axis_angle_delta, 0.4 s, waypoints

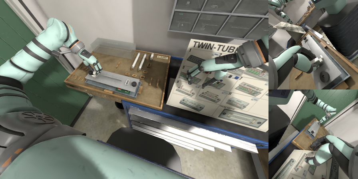R 359 -124 1144, 0 0 -100, 10 100 0, 32, tips 12 17 104, 20 62 105, 5 62 105. L 366 339 1057, -4 5 -100, 0 100 5, 10, tips 13 -30 103, 19 -52 105, 5 -52 104. Base. Head 18 52. Camera 105 24 1401, 52 19 -83, 31 -95 -3

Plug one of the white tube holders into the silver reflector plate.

right position: 0.0 0.0 0.0; gripper: 3.3; thumb: 0.0 0.0 0.0; index: 0.0 0.0 0.0; middle: 0.0 -0.1 0.0
left position: 0.1 0.0 0.2; rotation: -0.29 -0.96 0.02 4.3; gripper: 0.7; thumb: 0.0 0.0 0.0; index: 0.0 0.3 -0.1; middle: 0.0 0.2 0.0
base: 0.0 0.0 0.0
head: -0.1 0.0
